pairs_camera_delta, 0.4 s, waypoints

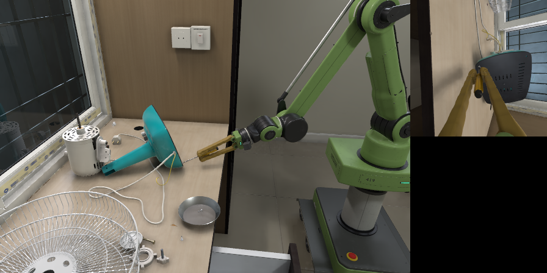R -10 71 1073, -92 40 1, -34 -76 -55, 8. Camera 606, 0 -89 -46

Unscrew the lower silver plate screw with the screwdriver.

position x=-4 y=+2 z=+1 rotation rx=+25.6 ry=-11.2 rz=-0.6 grip=-8
